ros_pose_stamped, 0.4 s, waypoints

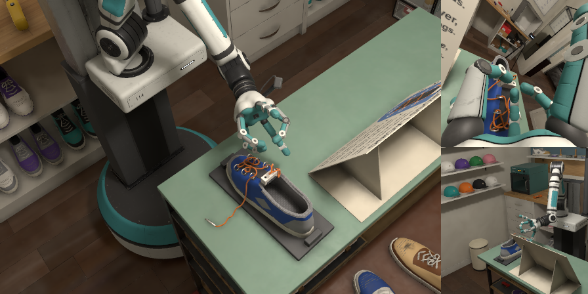R 618 43 182, 91 -38 -15, -40 -89 -21, 20, tips 0 -18 132, 113 -37 129, 11 14 132, -11 15 133, -113 -37 129. Base. Camera 1087 -420 1114, -48 33 -81, 66 75 -8
pose: {position: {x: 0.6176, y: 0.0431, z: 0.1824}, orientation: {x: 0.725, y: -0.226, z: 0.648, w: 0.058}}
gripper: {position: 0.0204}
thumb: {thumb_x: 0.0000, thumb_y: -0.0181, thumb_z: 0.1325}
index: {index_x: 0.1125, index_y: -0.0369, index_z: 0.1288}
middle: {middle_x: 0.0110, middle_y: 0.0144, middle_z: 0.1323}
ring: {ring_x: -0.0108, ring_y: 0.0148, ring_z: 0.1326}
little: {little_x: -0.1128, little_y: -0.0369, little_z: 0.1292}
base: {forward: 0.0000, left: 0.0000, turn_left: 0.000}

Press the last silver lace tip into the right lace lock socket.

pose: {position: {x: 0.6184, y: 0.0573, z: 0.1911}, orientation: {x: 0.788, y: -0.317, z: 0.520, w: 0.090}}
gripper: {position: 0.0209}
index: {index_x: 0.1122, index_y: -0.0366, index_z: 0.1293}
middle: {middle_x: 0.0111, middle_y: 0.0146, middle_z: 0.1322}
ring: {ring_x: -0.0109, ring_y: 0.0150, ring_z: 0.1326}
little: {little_x: -0.1128, little_y: -0.0370, little_z: 0.1293}
base: {forward: 0.0001, left: -0.0001, turn_left: 0.000}
